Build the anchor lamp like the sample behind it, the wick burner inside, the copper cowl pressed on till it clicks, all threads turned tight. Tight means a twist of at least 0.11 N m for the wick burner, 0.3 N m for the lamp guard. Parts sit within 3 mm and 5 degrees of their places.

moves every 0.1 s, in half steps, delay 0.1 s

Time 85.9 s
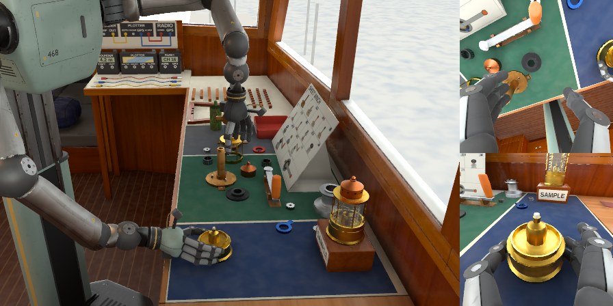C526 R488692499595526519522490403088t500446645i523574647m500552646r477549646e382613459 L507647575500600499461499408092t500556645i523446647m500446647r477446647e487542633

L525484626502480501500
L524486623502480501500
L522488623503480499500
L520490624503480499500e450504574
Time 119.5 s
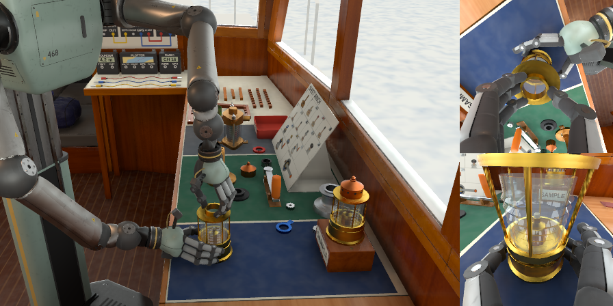C526 R488692499595526519522490403088t500446645i523574647m500552646r477549646e382613459 L490662502502600499413503550041t500526644i523476646m500468647r477480644e478553566

L499500504500606500500e496472488
L499500502500610500500e494482492
L499500502500608500500e498496495
L499500502501608503500t500475491m500527491r500501500e494502494
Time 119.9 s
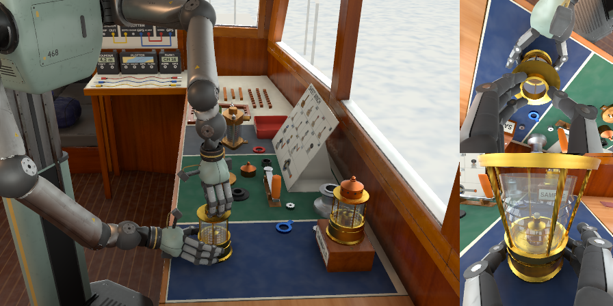C526 R488692499595526519522490403088t500446645i523574647m500552646r477549646e382613459 L491662502501600497467503594041t500527644i523476646m500468647r477480644e477548565

L500500500502608501500e493506489
Re501502498 L498498499500610500500e494510492
Re501500504 L498498499499610502500e493510489
L496500499501610503500e490512486
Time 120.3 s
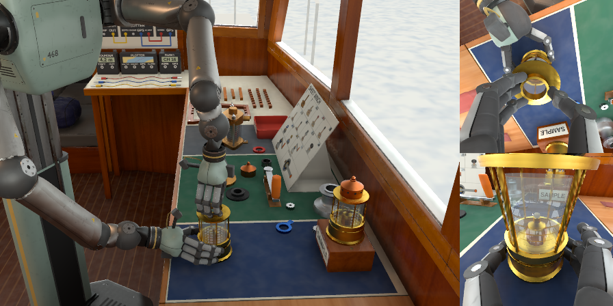C526 R488692499595526519522490403088t500446645i523574647m500552646r477549646e382614459 L491662501499600497545503589041t500527645i523476646m500468647r477480644e477548564

Re499500502 L496500499502608501500e489510483
Re499504502 L496498501500608500500e490510486
Re499504502 L496498501500608500500e490512486
L496498501502608501500e488510485
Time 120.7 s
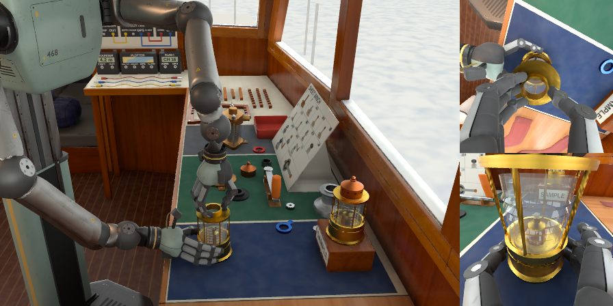C526 R487692499595526519522490403088t500446645i523574647m500552646r477549646e381614459 L491662500497600499596503528041t500527645i523476646m500469647r477480644e475550562

L496498501501608503500e489506483
Re508498501 L496498501501610503500e488506485
L496498501502610501500e489508488
L496498501502606501500e491506488
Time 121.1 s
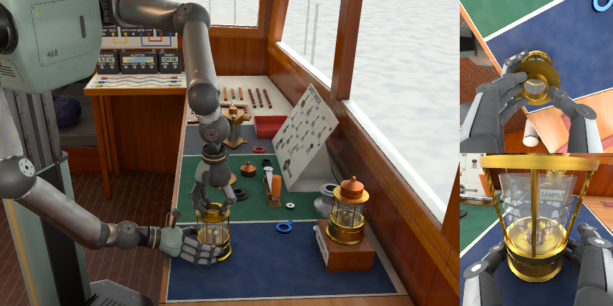C526 R487692499595526519522490403088t500446645i523574647m500552646r477549646e381614459 L490662500497600502586503449041t500527645i523476646m500469647r477480644e474550560

L495500502502608501500e493500491
L495500502502608501500e494500492
L495500502502610501500e498504495
L495500502502608501500e499502496
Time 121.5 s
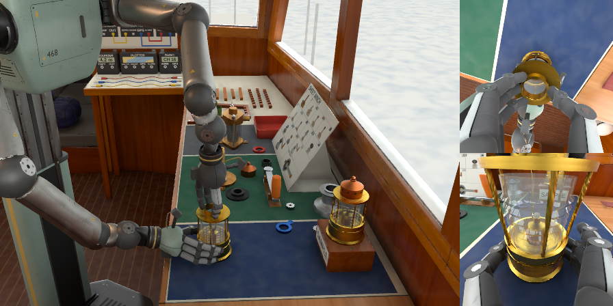C526 R487692499595526519522490403088t500446645i523574647m500552646r477549646e382614459 L490662500500600503522503402041t500527645i523476646m500468647r477480644e473550559

Re501498503 L496500505504608501500e497500497
L496500505502608501500e500498500
L496500505502608501500e502498501
L496500505503608499500e498494499
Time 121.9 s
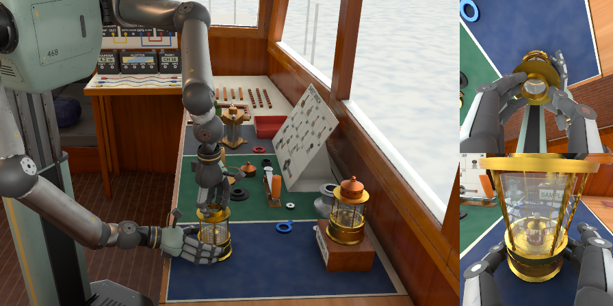C526 R488692499595526519522490403088t500446645i523574647m500552646r477549646e382613460 L489662501502600502444502417041t500527645i523476646m500468647r477480644e474549560

L498500506503608499500
L498500506503602499500
L497500503501564498500
L497500503501522498500
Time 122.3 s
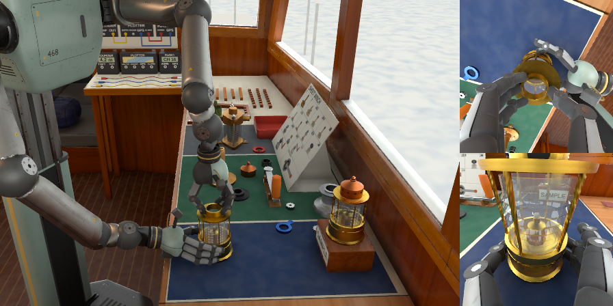C526 R488692499595526519522490403088t500446645i523574647m500552646r477549646e382613460 L489662501503600500402503482041t500527644i523476646m500468647r477480644e474545560

hold
hold
L495502502501496498500t500481494i500513496m500520494r500500501
L495502502501494498500t500493499i500504499m500507499r500500501
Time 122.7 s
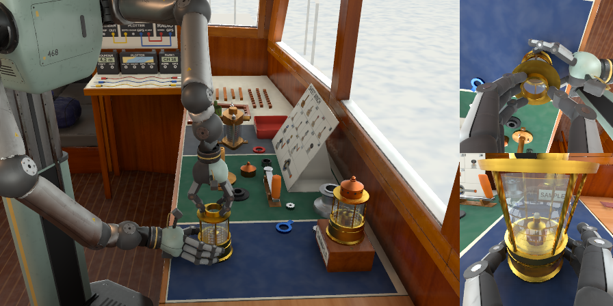C526 R488692499595526519522490403088t500446645i523574647m500552646r477549646e382613460 L489662501503600500400503492041t500527644i523476646m500468647r477480644e474544560

L495500502501494498500t500501500i500499500m500500501r500500499
L495498502500486500500m500499500r500500499
L496496501500450500500t500502500r500499499
L496494499498412499500t500502500i500500499m500501499r500499500
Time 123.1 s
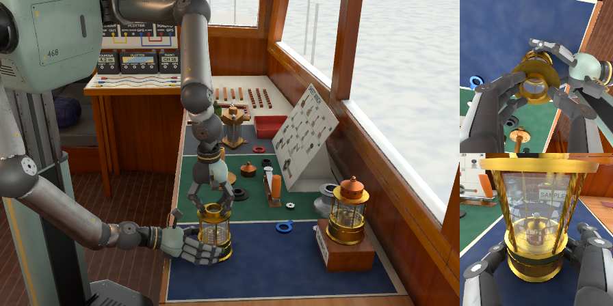C526 R488692499595526519523490403088t500446645i523574647m500552646r477549646e382613460 L489662501502600500401503487044t500528645i523473647m500465648r477479644e474545560

L498494499497394501500t500504500i500498500m500499499r500497500
L497496501497390501500t500508500i500491500m500495499r500490501
L500498500497392501500t500511500i500486500m500490499r500486501
L500498500497392501500i500487500m500492500r500487502
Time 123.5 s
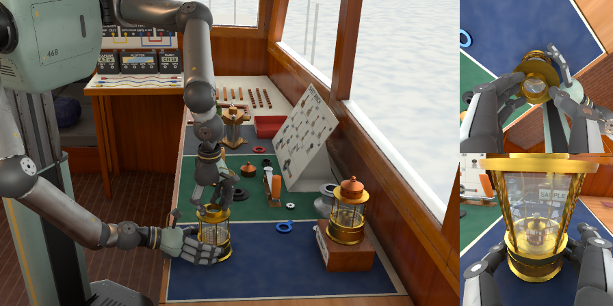C526 R487692499595526519523490403088t500446645i523574647m500552646r477549646e382613459 L489661501501600501434501424049t500531645i523471646m500464647r477475644e475551562

L500498500498392499500i500493500m500496500
L502498501499392497500i500499500m500501500r500495501
L502498501499392497500
L502498501498392499500m500503500
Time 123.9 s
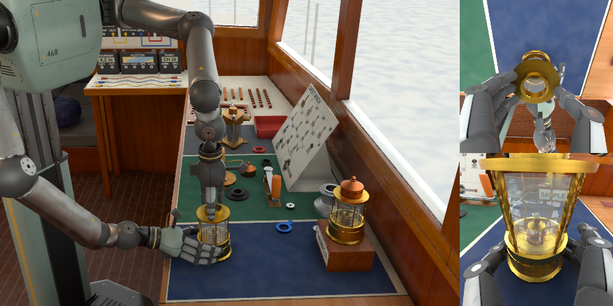C526 R487692499595526519523490403088t500446645i523574647m500552646r477549646e382613459 L489661500500600500510500401064t500539645i523460646m500457646r477463646e476557565

L501498503498394499500m500503500e498514499
L502498505500394500500e497498497
L501498503500394500500e496500494
L501498504500392500500e497504497
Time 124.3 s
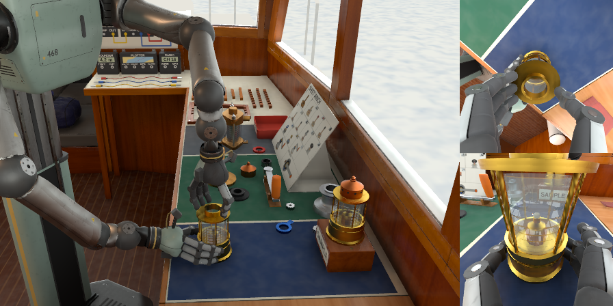C526 R487692499595526519523490403088t500446645i523574647m500552646r477549646e382613459 L490661500500600500579500439062t500540645i523461646m500460646r477461646e476560566

L499498504499392497500e499500497
L499498504499392497500e499500497
L498498506500392500500e498504495
L500498506500394500500e498500495
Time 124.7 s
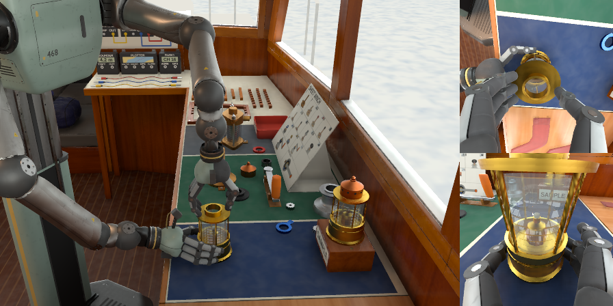C526 R487692499595526519523490403088t500446645i523574647m500552646r477549646e382613459 L491661501500600500599500516062t500540645i523461646m500460646r477461646e477560566

L498500506498392499500e501502503
L496498505498392499500e502504501
L496498505498392499500e501500496
L495498502500394500500e497502497
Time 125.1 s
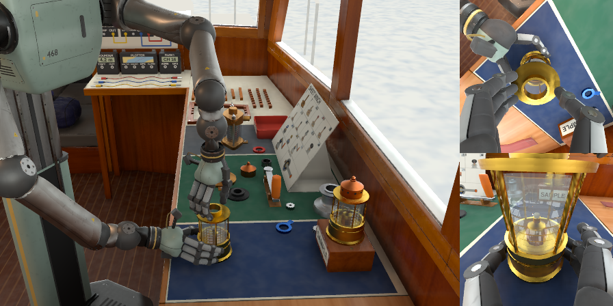C526 R487692499595526519522490403088t500446645i523574647m500552646r477549646e382613459 L491661501500600500556500583062t500540645i523461646m500460646r477461646e477560567

L495498502500394500500e497504497
L495498502499392497500e499500497
L497498501499392497500e498502495
L497498501498392499500e498504493
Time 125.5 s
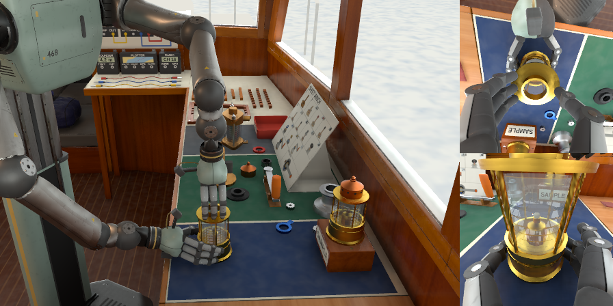C526 R487692499595526519523490403088t500446645i523574647m500552646r477549646e382613459 L490661501500600500479500598062t500540645i523461646m500460646r477461646e477560567

L496498501498392499500
L496498501500400500500
L497498503500438500500
hold
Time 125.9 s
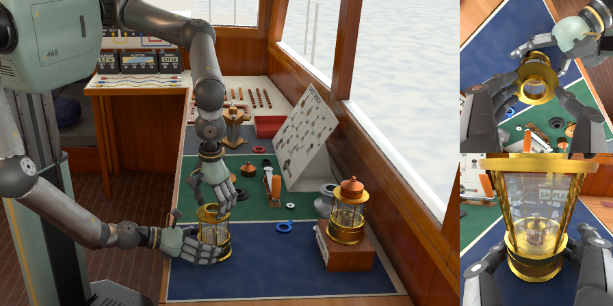C526 R487692499595526519523490403088t500446645i523574647m500552646r477549646e382613459 L490661501500600500416500554062t500540645i523461646m500461646r477461646e477563567

L499498502
L499498502500500500500
hold
L499500502t500498500i500502500m500502500r500502500
L501502503500502500500t500495500i500505500m500505500r500505500
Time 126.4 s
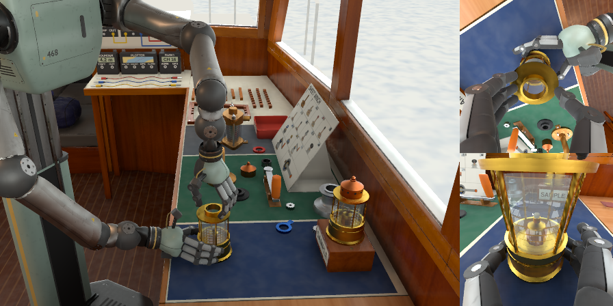C526 R487692499595526519523490403088t500446645i523574647m500552646r477549646e382613459 L490661501500600500411500545062t500540645i523461646m500461646r477461646e477564568

L501504503500504500500t500491500i500508500m500508500r500509500
L501504503500506500500t500489500i500511500m500511500r500511500
L499504504500506500500t500488500i500512500m500512500r500512500
L499502504500506500500t500488500i500512500m500512500r500512500
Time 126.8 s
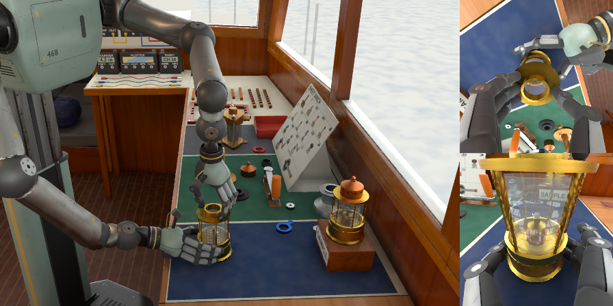C526 R487692499595526519523490403088t500446645i523574647m500552646r477549646e382613459 L490662501500600500412500548048t500534645i523468646m500467646r477468647e477564567

L499500504500506500500t500497500i500500499m500502500r500501500
L499502504500506500500t500487496i500502499m500508498r500502499
L499502504500512500500t500478491i500505497m500513496r500506497
L501502504500550500500t500475490i500509497m500515496r500509497e499486496
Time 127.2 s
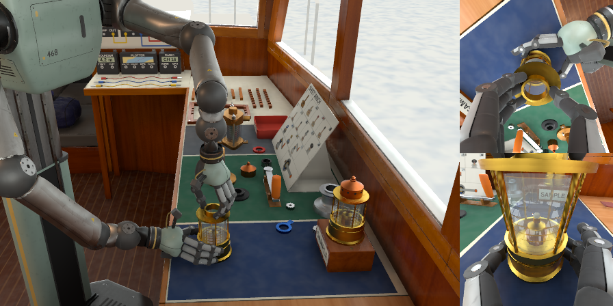C526 R487692499595526519522490403088t500446645i523574647m500552646r477549646e382613459 L490662501500600500414500551043t500529645i523475646m500469647r477476646e477564567

L503502503500590500500t500474490i500511497m500520495r500511497
L503500503502608501500i500509498m500521495
R500500500 L503500503502610501500e495472483
L504500501502612501500
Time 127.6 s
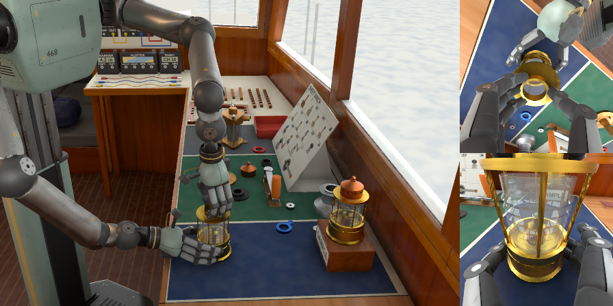C526 R487692499595526519522490403088t500446645i523574647m500552646r477549646e382613459 L490662502500600500454500589041t500527644i523478645m500468646r477479645e477560567

L504502501502612501500
L504502501502614501500e490470481
L504502501502614501500
L502502501502612501500
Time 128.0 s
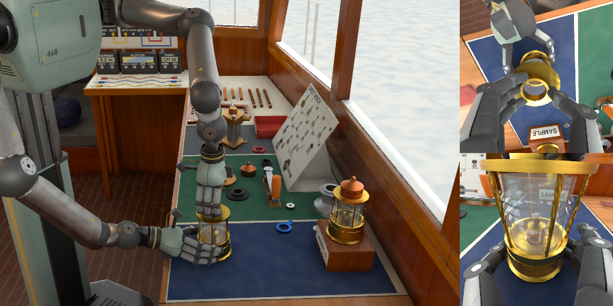C526 R487692499595526519522490403088t500446645i523574647m500552646r477549646e382613460 L491662502500600499536501593041t500527644i523478645m500468646r477479645e477553564

L502502501503612499500e490490486
L501500498503612499500e491502488
L500500500503612499500e495506490
L498500499503612499500e493504491
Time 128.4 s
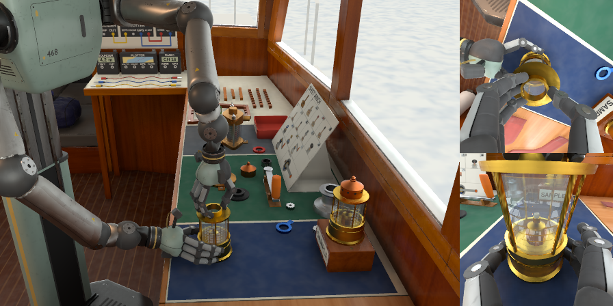C526 R488692499595526519522490403088t500446645i523574647m500552646r477549646e382613460 L491663501499600500593501536041t500527644i523478645m500468646r477479645e476550562

L498500499503612499500e492506493
L496500501500612500500e498504495
L495500502500610500500e498500495
L496500505501612498500e497500497
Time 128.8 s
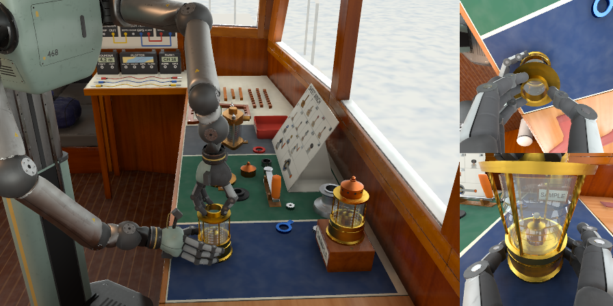C526 R488692499595526519522490403088t500446645i523574647m500552646r477549646e382613460 L491663500499600500589501454041t500527644i523478645m500468646r477479645e475550562

L496500505503612499500e494504494
L497500508502612501500e495502496
L497500508500612500500e500502500
L499500508500610500500e502508501
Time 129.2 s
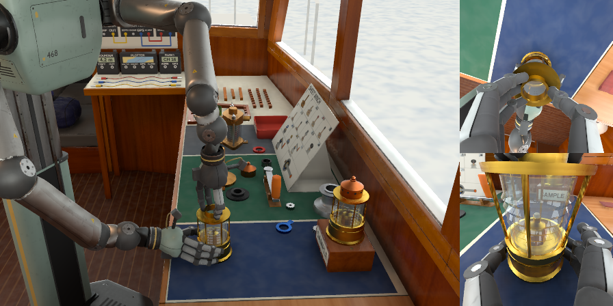C526 R487692498595526519522490403088t500446645i523574647m500552646r477549646e382613459 L490663500499600500525500403041t500527644i523479645m500469646r477479645e474549561

L500500511500612500500e502502501
L501500509500612500500e503502499
L503500510502612501500e499504496
L503500510502610501500
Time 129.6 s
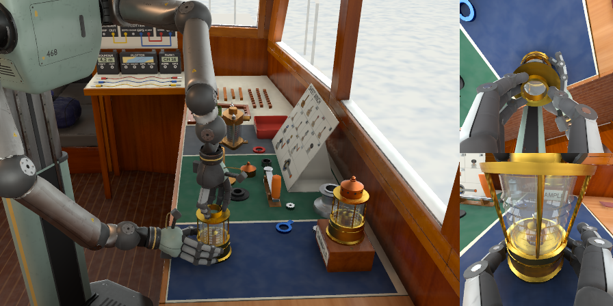C526 R487692498595526519522490403088t500446645i523574647m500552646r477549646e382613459 L490663500500600500444499417041t500527644i523479645m500469646r477479645e475549561

L505500510500602500500
L506500508501564498500
L506500506501524498500
L506500506
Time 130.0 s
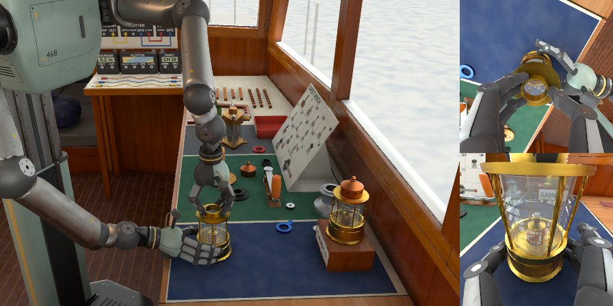C526 R487692499595526519522490403088t500446645i523574647m500552646r477549646e382614459 L489663500500600500404500472041t500527644i523479645m500469646r477479645e474546560

hold
Lt500481494i500506499m500516497r500506498
L506500506500496500500t500493498i500502499m500505499r500502499
L506500506500494500500t500501500i500499500m500499500r500499500
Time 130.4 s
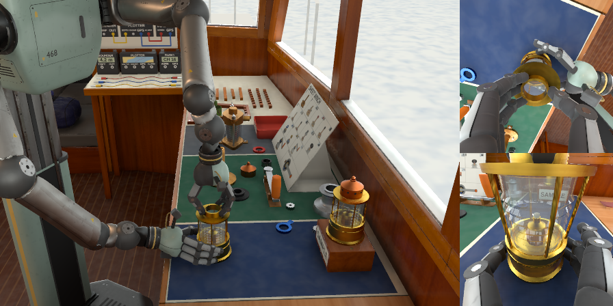C526 R487692499595526519522490403088t500446645i523574647m500552646r477549646e382614459 L489663501500600500404500474041t500527644i523479645m500469646r477479645e474546560

L506498506501492498500
L505496504499486497500i500498500m500498500r500499500
L503494503498456499500t500499500i500498500r500498500
L504494501498422499500t500501499i500496500m500496500r500496500
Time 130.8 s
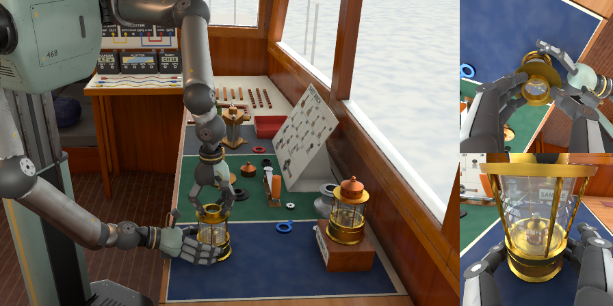C526 R487692499595526519523490403088t500446645i523574647m500552646r477549646e382614459 L490662501500600500407500464046t500531645i523477645m500467646r477478645e474546560

L504494501500404500500t500505500i500490501m500493500r500490501
L502496501500402500500t500510500i500486501m500490500r500486501
L501498503499402497500t500512500i500488501r500487501
L499498502499402497500t500507500i500492500m500496500
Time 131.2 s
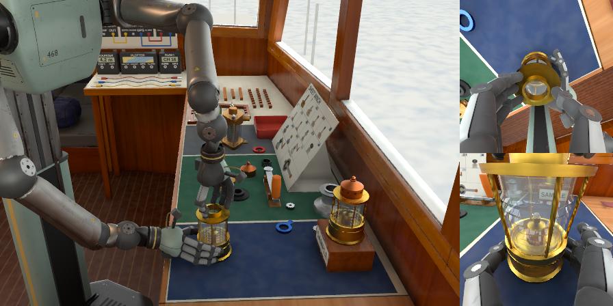C526 R487692499595526519523490403088t500446645i523574647m500552646r477549646e382613459 L490662501500600500451500413058t500536645i523467646m500460646r477468646e476551563

L497498501500404500500t500503500i500496500m500500501
L499498502500404500500m500502500r500498500
L499498502498406499500t500499500m500503500
L499498502498404499500i500499501
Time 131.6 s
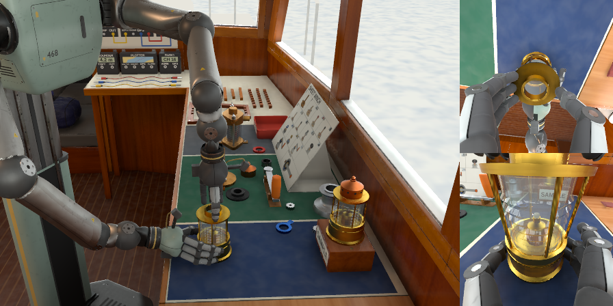C526 R487692499595526519523490403088t500446645i523574647m500552646r477549646e382613459 L491662501500600500522500403065t500541645i523462646m500459647r477462646e476557565

L499498502500404500500
L501498504500410500500e497508497
L499498504501444498500
L497498501501480498500
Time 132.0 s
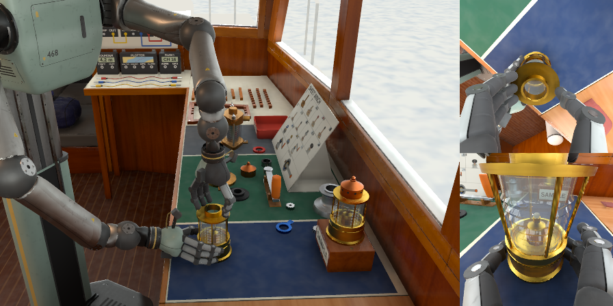C526 R487692499595526519523490403088t500446645i523574647m500552646r477549646e382613459 L491662501500600500578500437063t500541645i523461647m500460646r477462646e477561566

L497500501
hold
Lt500498500i500502500m500502500r500502500
L497502501498502499500t500495500i500505500m500505500r500505500
L497504501498504499500t500491500i500509500m500508500r500509500
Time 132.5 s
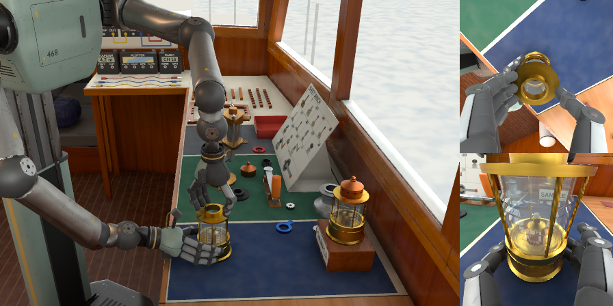C526 R487692499595526519523490403088t500446645i523574647m500552646r477549646e382613459 L491662501500600501580500440062t500541645i523461647m500461646r477462646e476561565

L497504501500506500500t500489500i500511500m500511500r500511500
L497504501500506500500t500488500i500512500m500512500r500512500
L497502501500506500500t500488500i500512500m500499500r500512500
L499500502500506500500t500489500i500506500m500498500r500506500
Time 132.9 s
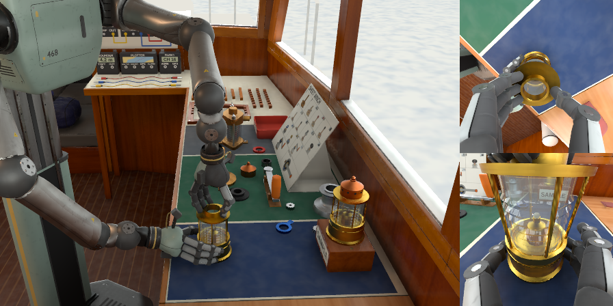C526 R487692499595526519523490403088t500446645i523574647m500552646r477549646e382613459 L491663501500600500578500437046t500531645i523471647m500468647r477471646e476561565

L499502502500506500500t500501500i500506500r500504500
L497502503500512500500t500495498i500504498m500504499
L497502503500546500500t500484495i500510497m500512498r500509498
L497502501500584500500t500471489i500515495m500516497r500513496
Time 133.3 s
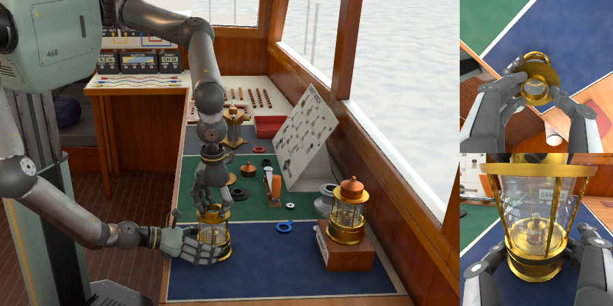C526 R487692499595526519522490403088t500446645i523574647m500552646r477549646e382613459 L491663500500600500574500433046t500529645i523477647m500466647r477478647e476561565

L497500501502602501500t500468486i500516495m500517496r500515495
L497500503502606501500m500517496
L496500505500606500500t500470487i500516495m500518496
L498500506500602500500
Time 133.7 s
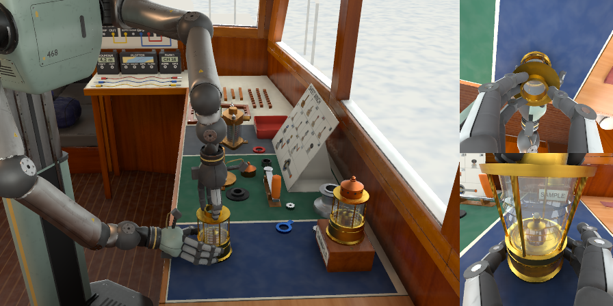C526 R487692499595526519522490403088t500446645i523574647m500552646r477549646e382613459 L490663500500600500513500401041t500527644i523478646m500467646r477480646e476556563

L500500506502590501500
L500500506502580501500
L502500507500572500500
L502500507500570500500e498492493
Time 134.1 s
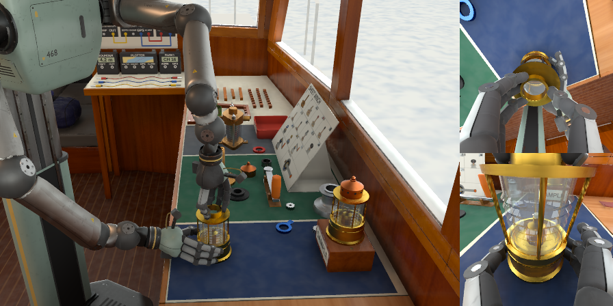C526 R487692499595526518522490403088t500446645i523574647m500552646r477549646e382614459 L489663500500600500447500415041t500526644i523478646m500468646r477480646e475551561

L504502506500574500500
L505502504500568500500
L503502503500544500500i500520493r500508497
hold
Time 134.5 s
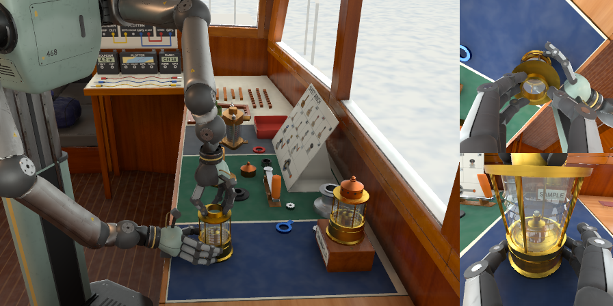C526 R487692499595526517521490403087t500447646i523574647m500551646r477548646e381614460 L490663501500600500413500451041t500526644i523476647m500467646r477483646e474547561

hold
hold
L492500497t500478492i500517495m500515497r500506498
Lt500493498i500506499m500505499r500502499
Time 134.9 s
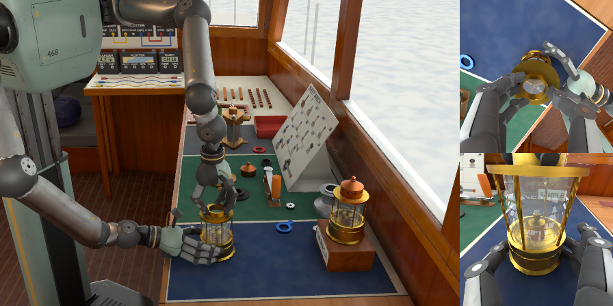C526 R487692499595526518521490403086t500447646i523574647m500551646r477547645e382614460 L491663502501600500410501456041t500525644i523474647m500467647r477483646e474547561

L493498495t500501500i500500501m500500501r500499500
L493494495i500499500m500499500
L493480495499500502500t500501500r500499500
L495464502500494500500t500501500
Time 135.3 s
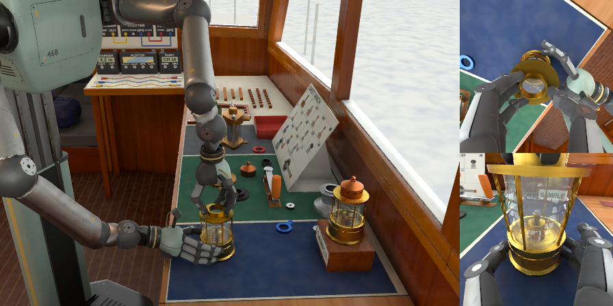C526 R487692499595526519522490403086t500447646i523574647m500551646r477547646e382614460 L490662501500600500410500457045t500527644i523471648m500464647r477481646e474546561

L504462529500482500500t500503500i500500499m500499499r500498499
L514474562500472500500t500508501i500494500m500494500r500491500
L525490592500464500500t500511501i500490500m500491500r500484501
L531504611499458502500t500513501i500488500m500489500r500481501
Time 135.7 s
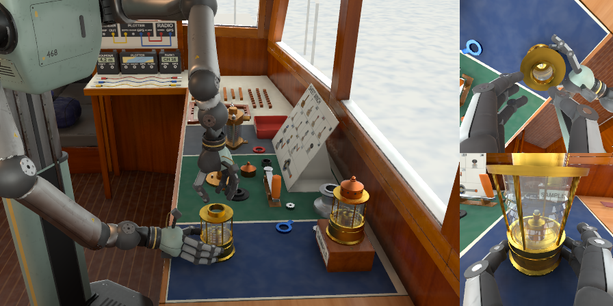C526 R487692499595526519523490403086t500447646i523574647m500551646r477547646e382613460 L492656510501600500417500444051t500530644i523469647m500462647r477477646e479541568

L532512620499456502500t500514500i500488500m500488500r500482501
L531516621500454500500t500512500i500490500r500487500
L532518620500454500500t500508500i500494500m500495500
L530520619500454500500m500499500e520528611
